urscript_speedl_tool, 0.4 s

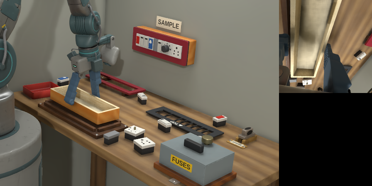R -113 520 1443, 14 98 12, 72 -18 66, 90. Camera 581, 2 33 94, 100 -7 0

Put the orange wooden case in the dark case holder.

speedl(in_tool([-0.001, 0.000, -0.002, 0.00, 0.00, 0.00]), a=5)
rq_move(113)
